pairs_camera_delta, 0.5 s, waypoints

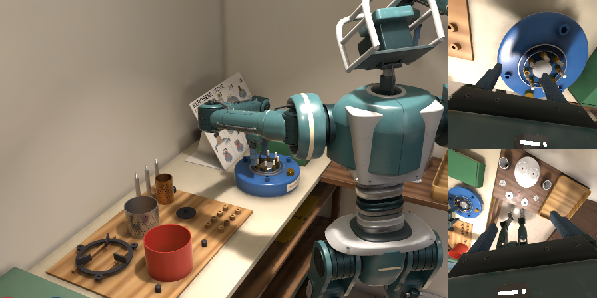R 611 -368 1939, 3 89 46, 99 -8 9, 110. L 130 31 2042, 3 89 46, 48 -41 77, 82. Base. Camera 1101, -3 -89 -46

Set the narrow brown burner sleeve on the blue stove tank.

R: position x=-1 y=+0 z=+0 | L: position x=-184 y=+22 z=-42 rotation rx=-0.1 ry=+0.0 rz=-0.1 | base forward=+0 left=+0 turn_left=+0.0
